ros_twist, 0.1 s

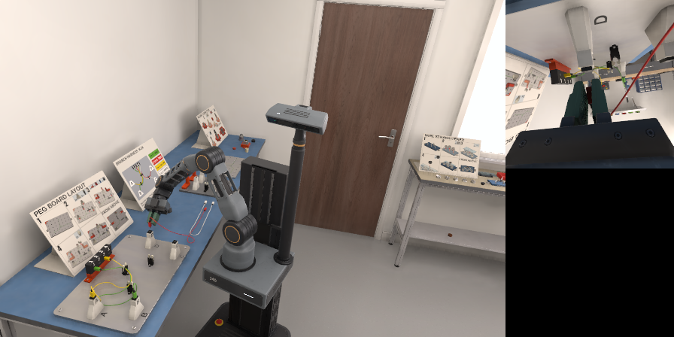R 162 -396 122, 74 22 -64, -28 96 1, 10. Base. Camera 1106 553 987, -82 -40 -41, -47 88 7

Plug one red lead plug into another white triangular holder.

twist: {linear: {x: -0.004, y: -0.002, z: -0.042}, angular: {x: 0.00, y: 0.00, z: 0.00}}
gripper: {position: 0.000}
cmd_vel: {linear: {x: 0.000, y: 0.000}, angular: {z: 0.00}}
